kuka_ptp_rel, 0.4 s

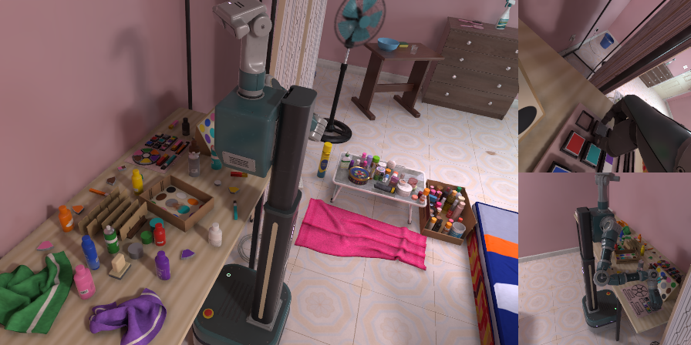R joints -40 38 35 115 12 -92 79, 208 -554 24, -13 1 -99, -1 -100 -1, 10, tips 15 30 124, 15 64 125, 6 45 65, -10 42 58, -22 41 53. Torso joints 699. Base. Camera -274 928 988, 22 -76 -61, -94 -34 9

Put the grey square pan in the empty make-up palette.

GRIP(12.6)
SET_thumb({thumb_x -0.8, thumb_y -9.2, thumb_z 1.6})
SET_index({index_x -0.9, index_y 7.8, index_z 1.6})
